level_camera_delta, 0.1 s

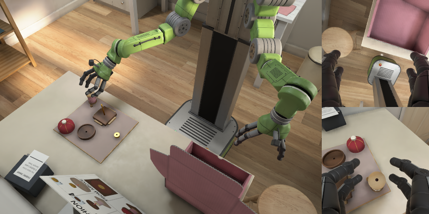R -350 869 813, -67 60 -44, -54 0 84, 56, tips 18 -36 146, 18 35 147, -18 35 147, -18 -36 147. L 332 759 440, -14 99 -7, -94 -11 32, 126, tips 18 74 147, 18 -74 147, -18 -74 147, -18 74 147. Base. Camera 974, 0 78 63, 100 1 0

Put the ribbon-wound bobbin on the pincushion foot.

R498521502500500500501i500500500m500500500r500500500 L500500500 B500500500
